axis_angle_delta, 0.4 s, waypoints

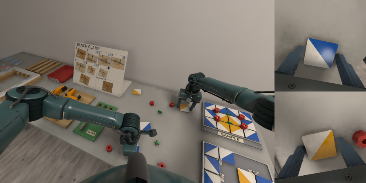R 579 -291 18, 0 0 -100, 29 96 0, 66. L 329 22 18, 0 0 -100, -99 11 0, 66. Base. Head 0 42. Camera 113 0 572, 74 0 -67, 0 -100 0

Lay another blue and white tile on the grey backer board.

right position: 0.0 0.0 0.0; rotation: 0.67 -0.74 0.02 0.7; gripper: 2.6
left position: 0.0 0.0 0.0; rotation: -0.09 -0.06 0.99 0.5; gripper: 2.6
base: 0.0 0.0 0.0
head: -0.1 0.0
